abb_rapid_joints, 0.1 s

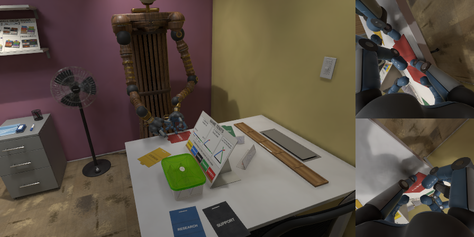R joints 3 13 -5 77 37 -89 -88, 637 -68 21, 0 59 -81, 0 81 59, 19, tips 0 -4 181, 34 0 132, 0 34 132, -34 0 132. L joints 86 19 -129 97 -11 -42 66, 620 18 12, 69 -25 -68, -72 -26 -64, 10, tips 0 -5 176, 35 0 132, 0 -34 132, -34 0 132. Torso joints 449. Base. Camera 2021 -381 814, -87 26 -42, 31 95 -5
T_ROB_R: MoveAbsJ [3.3,13.0,-5.3,77.4,37.0,-88.9,-88.3], vmax, fine, tool0;
T_ROB_R: g_MoveTo 18.6;
T_ROB_R: Set_thumb [0.0,-4.1,181.1];
T_ROB_R: Set_index [34.1,0.3,132.4];
T_ROB_R: Set_middle [-0.3,34.1,132.0];
T_ROB_R: Set_ring [-34.3,0.3,132.2];
T_ROB_L: MoveAbsJ [85.5,19.4,-129.0,96.6,-10.8,-42.4,65.6], vmax, fine, tool0;
T_ROB_L: g_MoveTo 10.0;
T_ROB_L: Set_thumb [0.0,-4.6,175.8];
T_ROB_L: Set_index [34.6,-0.3,131.9];
T_ROB_L: Set_middle [0.1,-34.2,132.2];
T_ROB_L: Set_ring [-33.9,-0.2,132.2];
Set_torso [448.8];
Set_base [0.0,0.0,0.0];

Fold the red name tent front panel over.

T_ROB_R: MoveAbsJ [3.2,13.5,-5.4,77.6,37.6,-90.1,-88.8], vmax, fine, tool0;
T_ROB_R: g_MoveTo 18.0;
T_ROB_R: Set_thumb [0.0,-3.5,180.0];
T_ROB_R: Set_index [34.3,0.3,132.8];
T_ROB_R: Set_middle [-0.3,34.2,132.0];
T_ROB_R: Set_ring [-34.4,0.3,132.1];
T_ROB_L: MoveAbsJ [85.4,19.3,-128.8,96.2,-10.6,-42.3,65.4], vmax, fine, tool0;
T_ROB_L: g_MoveTo 22.6;
T_ROB_L: Set_thumb [0.0,8.4,182.9];
T_ROB_L: Set_index [34.6,-0.4,131.8];
T_ROB_L: Set_middle [0.1,-34.3,132.1];
T_ROB_L: Set_ring [-34.0,-0.3,132.1];
